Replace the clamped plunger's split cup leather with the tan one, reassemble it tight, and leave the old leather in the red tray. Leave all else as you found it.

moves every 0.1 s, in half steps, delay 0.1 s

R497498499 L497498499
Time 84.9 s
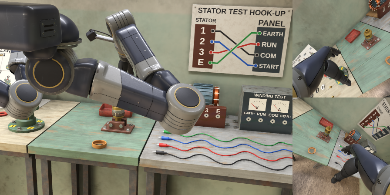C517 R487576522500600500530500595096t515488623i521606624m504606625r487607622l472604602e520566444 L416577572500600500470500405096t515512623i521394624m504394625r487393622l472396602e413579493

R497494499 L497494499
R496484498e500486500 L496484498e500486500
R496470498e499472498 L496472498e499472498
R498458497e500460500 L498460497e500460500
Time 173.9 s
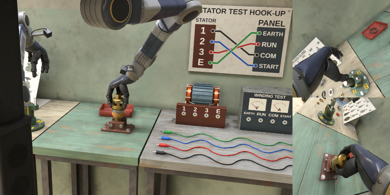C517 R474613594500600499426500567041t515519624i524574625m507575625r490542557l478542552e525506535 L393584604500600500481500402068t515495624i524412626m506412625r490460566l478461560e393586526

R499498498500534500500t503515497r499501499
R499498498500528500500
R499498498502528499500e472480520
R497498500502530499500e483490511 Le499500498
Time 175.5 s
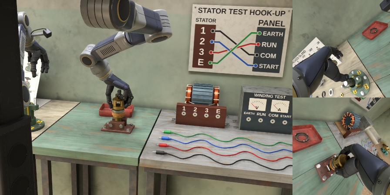C517 R474613594500600500597500526041t516518624i524574625m506574625r490543556l478542551e506530547 L393584604500600500481500402068t515495624i524412626m506412625r490460566l478461560e393586526

R499498498500606500500m500494499e436526516
R500498497500604500500t502512498
R500498497500602500500i499495499m500495498
R500498497500570500500t501511498
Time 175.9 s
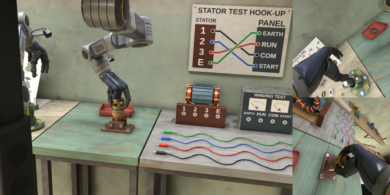C517 R474613595500600500585500448041t515519624i524574625m506575625r490543556l478542551e492536550 L393584604500600500481500402068t515495624i524412626m506412625r490460566l478461560e393586526

R500498497500528500500
Rt501512498i499493499m500494499
Rt501516497i499491499m500492498
Rt501515497i499492499
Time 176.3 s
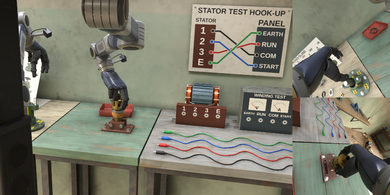C517 R473613595500600499564500423041t516519624i524575625m506575625r490543556l478542551e487538551 L393584604500600500481500402068t515495624i524412626m506412625r490460566l478461560e393586526

Rt500507499i499497499m500497499
R500498497502496499500t500499500i500501500m500501500
R500498497500488500500t500498500i500502500m500502500
R500500497500478500500t500497500i500503500m500503500
R502500499500450500500t499496500i500504500m500504500e523488497
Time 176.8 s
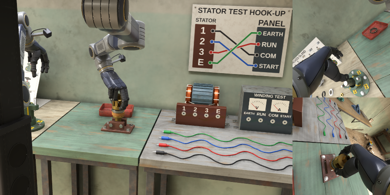C517 R473613595500600500567500426044t517517624i524576626m506576625r490543556l478542551e487538551 L393584604500600500481500402068t515495624i524412626m506412625r490460566l478461560e393586526

R502500499500418500500t499492500i500508500m500508500r500499502l500499501
R500498497500400500500r500498506l501498506e555474492
R500498497501396502500r500499504l500499504
R502498496500396500500r500497504l500499503e563466486
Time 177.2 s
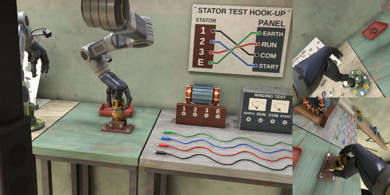C517 R473613595500600500596500473058t516510624i524583626m506583625r490542558l478540552e496534550 L393584604500600500481500402068t515495624i524412626m506412625r490460566l478461560e393586526

R500498497500396500500r500498504l501499503
R499498498500396500500r500499505e564458477
R499500498500396500500l501499503e561454474
R499500496500396500500e562450468
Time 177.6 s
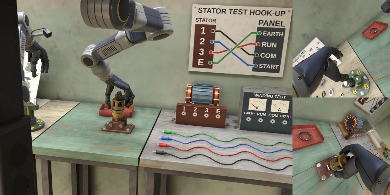C517 R474613595500600500586500552061t515508624i524585626m506585625r490540564l479539557e510526546 L393584604500600500481500402068t515495624i524412626m506412625r490460566l478461560e393586526

R499498496501396502500l500500501
R500498497500400503500l500501501e567472449
R502498499500404503500
R500498500501404502500e519442482
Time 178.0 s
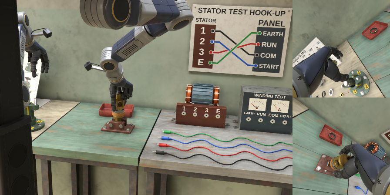C517 R474614594500600499514501599061t515508624i524585626m506585625r490540566l478539559e526515535 L393584604500600500481500402068t515495624i524412626m506412625r490460566l478461560e393587526

R498498501501402502500
R498496504501416502500
R499494506501444502500
R498496504501464502500
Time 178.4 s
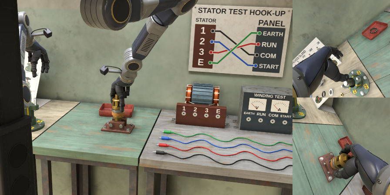C517 R474614594501600500449500586061t515508624i524585626m506585625r490540566l478539560e521501538 L393584604500600500481500402068t515495624i524412626m506412625r490460566l478461560e394587526

R498496501501470502500e492496506
R500498497500472500500e503508500
R502500496498472501500
R499500498500472500500
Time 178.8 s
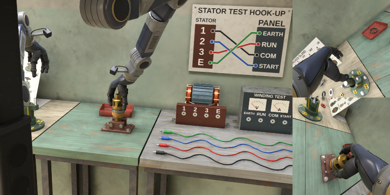C517 R474613594500600500432500574061t515508624i524585626m506585625r490540566l478539560e520500539 L393584604500600500481500402068t515495624i524412626m506412625r490460566l478461560e393586526

R498498501500460500500e501516502
R496498501500428500500e510548500
R499498498500404500500e507572502
R502500496500396500500e489586509
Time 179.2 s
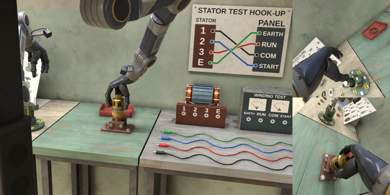C517 R473613595500600500410500544061t515508624i524585626m506585625r490540566l478539560e521506539 L393584604500600500481500402068t515495624i524412626m506412625r490460566l478461560e393586526

R503500497500396500500e460584527
R503500497499396498500
R497500497499394498500
R493498498500394500500e384550547
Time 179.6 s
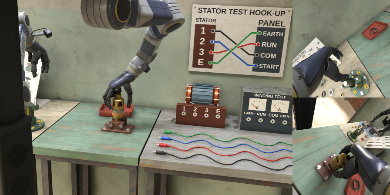C517 R474614595500600500406500466061t515508624i524585626m506585625r490540566l478539560e513522545 L393584604500600500481500402068t515495624i524412626m506412625r490460566l478461560e393586526

R492496496500412500500
R493496495500454500500
R497498497500486500500
hold
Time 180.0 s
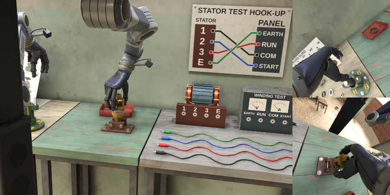C517 R473613595500600500442500419061t515508624i524585626m506585625r490540566l478539560e495529552 L393584604500600500481500402068t515495624i524412626m506412625r490460566l478461560e393586526

hold
Rt500507500i500494500m500493500
Rt500502500i500499500m500498500
Rt500509500i500496500m500496500r500500499l500500499
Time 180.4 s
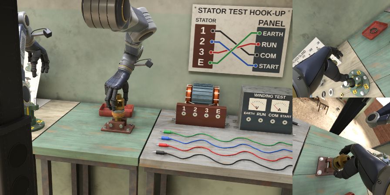C517 R474613595500600500442500418059t515509624i524584626m506583625r490540566l478539560e494529552 L393584604500600500481500402068t515495624i524412626m506412625r490460566l478461560e393586526

Rt499504500i500495500m500495500r501500500l501500500
Ri500495500m500495500r500500501
Rt500504500i500495500m500495500r500500501
Rt500504500i500496500m500496500
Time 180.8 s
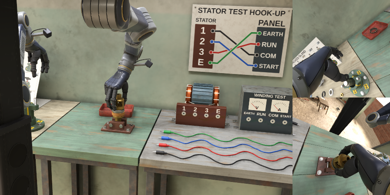C517 R473613595500600500442500418046t515516624i524578626m506577625r490540566l479539559e494529552 L393584604500600500481500402068t515495624i524412626m506412625r490460566l478461560e393586526

Rm500497500
Rt500506499i499496499m500497499r500500499l500500499
Rt501515497i499492498m500493498r500500497l500500497
Rt502523495i499489498m500490497
Ri499489498r500500497
R500498497500506500500t502522495i499487498m500489497r500500497l501500498
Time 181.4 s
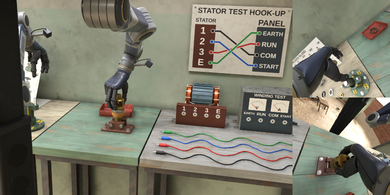C517 R474614595500600500442500418041t515519624i524575625m506574625r490540564l479539557e494529552 L393584604500600500481500402068t515495624i524412626m506412625r490460566l478461560e393586526

R502498496500520500500t501520495i499488498l501501498
R502500496500544500500t502519496i499489498m500490497r500500497l501501498
R500500497500574500500t503517497i498490499m500491498r500500497l500500498
R500500497502596499500t503516497i498491499m499492498l500500498
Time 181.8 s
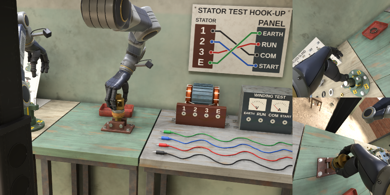C517 R474614595500600500424500435040t514519624i524574625m507574625r490540561l479540555e505527548 L393584604500600500481500402068t515495624i524412626m506412625r490460566l478461560e393586526

R502500496502604499500t503515498i499492499r500501497l500500498
R500500497501606502500t503513498i499493499m500494499l500501498
R500500497501606502500t503512498
R500500497500604500500t503510498i499494499m500495499r499501499l500501499e549448458
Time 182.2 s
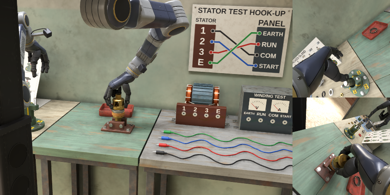C517 R474614595500600500400500508041t514519624i524574626m506574625r490541558l479541552e525519535 L393584604500600500481500402068t515495624i524412626m506412625r490460566l478461560e393586526

R499500496500604500500t503509499i499495499m500495499l500501499
R499500496502592499500m500496499r500501499
R499498496503562500500t503511499i499494499m500495499r500501499
R499500496500536500500t503512498
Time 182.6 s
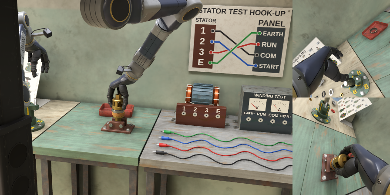C517 R474614595500600499426500568041t514518624i524575626m506574625r490542557l478542551e526508534 L393584604500600500481500402068t515495624i524412626m506412625r490460566l478461560e393586526

R497500497500526500500i499493499m500494498r500501499
R497498497500524500500
R497498497500524500500
R496498498502524499500e483490511
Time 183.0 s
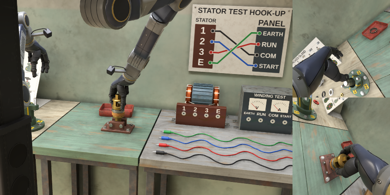C517 R474614595499600500445500583041t515519624i524575626m506574625r490543556l478542551e521501538 L393584604500600500481500402068t515495624i524412626m506412625r490460566l478461560e393586526

R497498497500524497500e495500504
R499498496499528498500t503514498
R497498500500552500500e493508508
R497498500503582500500i499492499e505540503
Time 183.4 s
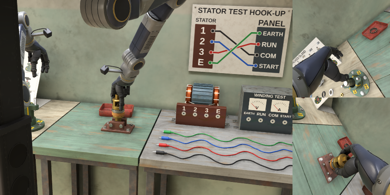C517 R474614595500600500462500593041t515519624i524575626m506574625r490543556l478542551e519500540 L393584604500600500481500402068t515495624i524412626m506412625r490460566l478461560e393586526

R496498498502600499500t502513498i499493499e517584496 Le501502502
R499498498499604498500e506598501
R499498498497604500500t503512498i500494499m500495499
R499498498500606500500t503511498i500494499e445562534
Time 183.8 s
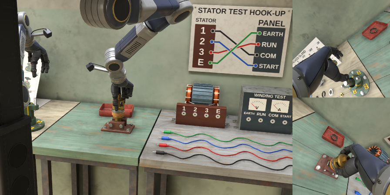C517 R474614595500600500531500595041t514518624i524574626m506574625r490543556l478542551e521515539 L393584604500600500481500402068t515495624i524412626m506412625r490460566l478461560e393587526

R497498500500606500500t502510498i499495499m500496499e436546536
R497498500499604498500i499495499
R497498500499604498500e433544525
R499498498500606500500t503513498i499494499m500495499e430534525
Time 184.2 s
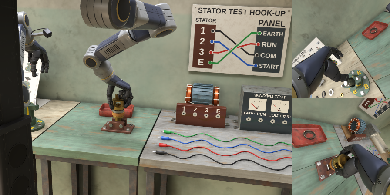C517 R474614594500600500590500544041t515518624i524574626m506574625r490543556l478542551e508527546 L393584604500600500481500402068t515495624i524412626m506412625r490460566l478461560e393586526

R499498498500606500500t503515498i499493499m500494499e432526521
R497498500500604500500i499492499
R500498500500604500500
R500498500500602500500t503512498i499493499e442520508
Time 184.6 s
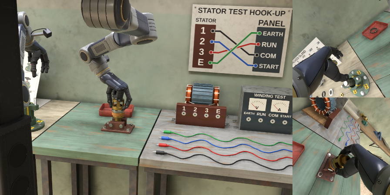C517 R474614594500600500594500465041t515519624i524575626m506574625r490543556l478542551e494533550 L393584604500600500481500402068t515495624i524412626m506412625r490460566l478461560e393586526

R500498497500568500500t503510499i499494499m500495499
R500498497500526500500t503508499i499495499
R502498499t502507499m500496499
Ri500496499m500497499r500500501l500500501
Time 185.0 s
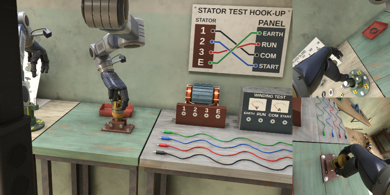C517 R473614594500600499565499424041t515518625i524575626m506574626r490543556l478542551e487536551 L393584604500600500481500402068t515495624i524412626m506412625r490460566l478461560e393586526

Rt501506499
R502498499502498499500t501503500i500498500m500499500
R502498499502496499500t500499500i499500500m500501500r500500499l500500499
R502498499500488500500t500498500i500502500m500502500l500500499
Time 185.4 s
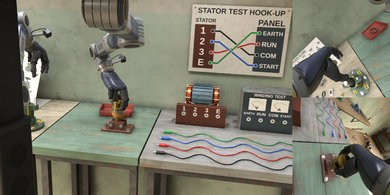C517 R473614594500600500565499424042t515518624i524575625m506574625r490543557l478542552e487536551 L393584604500600500481500402068t515495624i524412626m506412625r490460566l478461560e393586526

R502500499500476500500t500497500i500503500m500503500
R502500499501446502500t500496500i500504500m500504500
R499500498501414502500t500492500i500508500m500510500r500500503l500500502e543480496
R499498496500400500500m500508500r500499504l501498505
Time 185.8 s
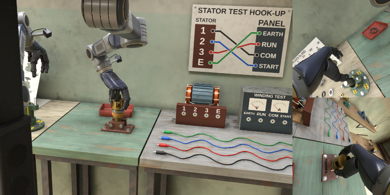C517 R474614595500600500581500441048t515515625i524578626m506577626r490542556l478542551e490536551 L393584604500600500481500402068t515495624i524412626m506412625r490460566l478461560e393586526

R501498494500398500500t500496500r500498507l501497505e555466492
R500500497500396500500r500500504l500499504
R500500497500396500500r499500504l500500503e560462482
R499498498500396500500r500500502l500500503
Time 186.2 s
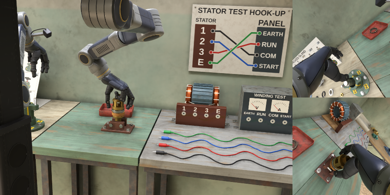C517 R474614595500600500599500516061t515509625i524585626m506585626r490541562l478539556e502528549 L393584604500600500481500402068t515495624i524412626m506412625r490460566l478461560e393587526

R500498497500396500500r500500502e564454471
R499498496500398500500r500500502e562448468
R499498496500398500500r500500502l501500501e566470455 Le497498497
R499500498501396502500e569486445
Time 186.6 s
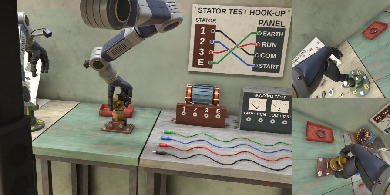C517 R474614594501600499548500588061t515509625i524585626m506585626r490541565l478539559e520517540 L393584604500600500481500402068t515495624i524412626m506412625r490460566l478461560e393587526

R500500500500396503500r500499501 Le497500497
R502498499501398502500
R500498503501402502500
R500496503501426502500
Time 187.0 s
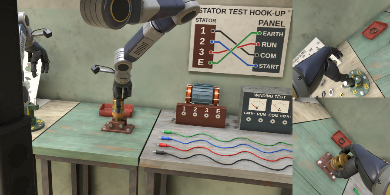C517 R474614594501600500480501598061t515509625i524585626m506585626r490540566l479539559e526510535 L393584604500600500481500402068t515495624i524412626m506412625r490460566l478461560e393586526

R498494504501456502500
R498496501500472503500
R498496501500476503500e489496509
R500498500500476500500 Le502500499
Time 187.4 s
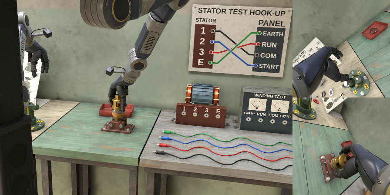C517 R474614594500600500442500581061t515509625i524585626m506585626r490540566l479539559e520501539 L393584604500600500481500402068t515495624i524412626m506412625r490460566l478461560e393586526

R502500499500476500500e501512502
R499500498500476500500
R500500497500476500500
R497498500500462500500e503518500
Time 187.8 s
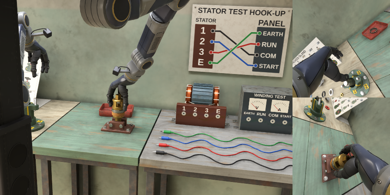C517 R474614594500600500428500569061t515509625i524585626m506585626r490540566l479539559e520502539 L393584604500600500481500402068t515495624i524412626m506412625r490460566l478461560e393586525

R496496501501432502500e509542498
R497498500500406500500e507572502
R502500499500398500500e487588513
R505502496499396498500e459580525
